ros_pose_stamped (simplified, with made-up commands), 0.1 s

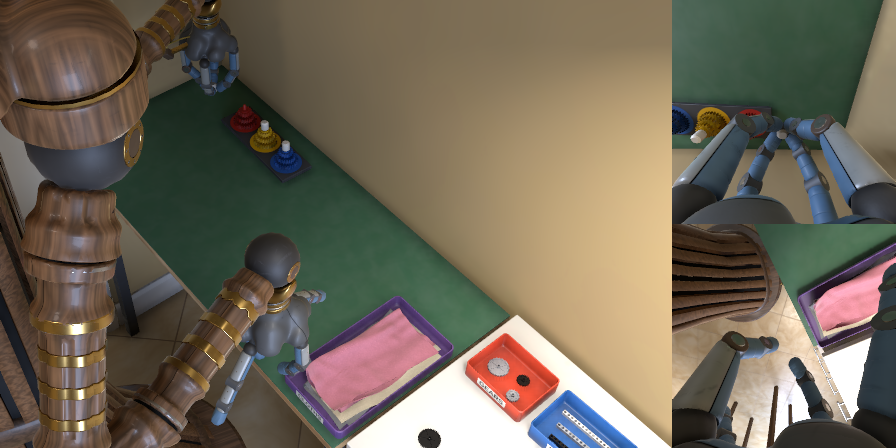R 299 -213 974, -1 5 -100, 54 -84 -5, 28, tips 0 -24 179, 146 0 157, 0 24 179, -146 0 158. L 467 614 883, 0 0 -100, -88 47 0, 11, tips 0 13 178, 16 -1 178, 0 -18 179, -15 1 179. Base. Camera 21 -1018 2297, 29 59 -75, 91 -41 3
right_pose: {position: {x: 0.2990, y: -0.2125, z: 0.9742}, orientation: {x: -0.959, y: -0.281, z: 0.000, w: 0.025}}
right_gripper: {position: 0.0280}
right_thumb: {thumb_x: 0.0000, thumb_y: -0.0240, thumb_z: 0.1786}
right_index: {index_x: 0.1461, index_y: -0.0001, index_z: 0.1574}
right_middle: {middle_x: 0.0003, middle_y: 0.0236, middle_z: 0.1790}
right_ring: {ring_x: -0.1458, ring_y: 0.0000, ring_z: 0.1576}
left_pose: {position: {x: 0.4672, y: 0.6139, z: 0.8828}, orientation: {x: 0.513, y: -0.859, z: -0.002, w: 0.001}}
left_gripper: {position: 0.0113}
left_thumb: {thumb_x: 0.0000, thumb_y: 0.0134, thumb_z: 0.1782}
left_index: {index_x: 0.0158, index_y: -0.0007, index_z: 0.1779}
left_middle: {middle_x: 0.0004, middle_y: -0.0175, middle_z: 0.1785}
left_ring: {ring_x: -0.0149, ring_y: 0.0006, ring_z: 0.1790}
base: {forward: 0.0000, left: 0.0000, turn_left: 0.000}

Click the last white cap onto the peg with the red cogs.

right_pose: {position: {x: 0.2989, y: -0.2123, z: 0.9742}, orientation: {x: -0.959, y: -0.281, z: -0.001, w: 0.025}}
right_thumb: {thumb_x: 0.0000, thumb_y: -0.0241, thumb_z: 0.1790}
right_index: {index_x: 0.1458, index_y: -0.0001, index_z: 0.1576}
right_middle: {middle_x: 0.0003, middle_y: 0.0239, middle_z: 0.1792}
right_ring: {ring_x: -0.1457, ring_y: 0.0000, ring_z: 0.1574}
left_pose: {position: {x: 0.4881, y: 0.5920, z: 0.8824}, orientation: {x: 0.512, y: -0.859, z: 0.000, w: 0.001}}
left_gripper: {position: 0.0000}
left_thumb: {thumb_x: 0.0000, thumb_y: 0.0001, thumb_z: 0.1701}
left_index: {index_x: -0.0026, index_y: 0.0012, index_z: 0.1668}
left_middle: {middle_x: 0.0003, middle_y: 0.0036, middle_z: 0.1655}
left_ring: {ring_x: 0.0062, ring_y: -0.0027, ring_z: 0.1659}
